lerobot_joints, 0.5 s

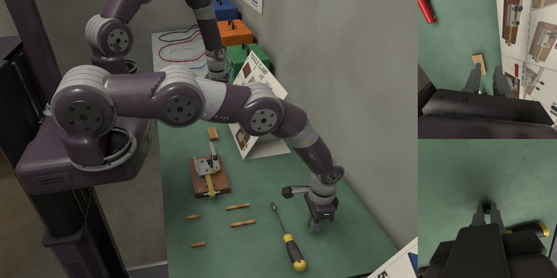R joints 0 94 2 48 0 35 6, 564 -184 16, 1 0 -100, -11 -99 0, 16. L joints 30 43 40 81 1 17 -141, 392 381 131, 0 0 -100, 94 -35 0, 28. Torso joints 930. Base. Camera 213 -694 758, 10 80 -59, 99 -16 -6
{"right_j1.pos": -0.4, "right_j2.pos": 94.4, "right_j3.pos": 1.6, "right_j4.pos": 48.1, "right_j5.pos": 0.4, "right_j6.pos": 35.3, "right_j7.pos": 6.3, "right_grip.pos": 17, "left_j1.pos": 30.2, "left_j2.pos": 43.0, "left_j3.pos": 39.8, "left_j4.pos": 80.5, "left_j5.pos": 0.6, "left_j6.pos": 16.7, "left_j7.pos": -141.0, "left_grip.pos": 30, "t1.pos": 929.8, "forward.pos": 0.0, "left.pos": 0.0, "turn_left.pos": 0.0}

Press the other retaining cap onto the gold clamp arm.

{"right_j1.pos": -3.7, "right_j2.pos": 74.8, "right_j3.pos": 8.4, "right_j4.pos": 67.8, "right_j5.pos": 0.3, "right_j6.pos": 28.3, "right_j7.pos": 9.6, "right_grip.pos": 0, "left_j1.pos": 30.3, "left_j2.pos": 42.9, "left_j3.pos": 39.8, "left_j4.pos": 80.6, "left_j5.pos": 0.6, "left_j6.pos": 16.7, "left_j7.pos": -141.1, "left_grip.pos": 30, "t1.pos": 929.6, "forward.pos": 0.1, "left.pos": -0.1, "turn_left.pos": 0.0}
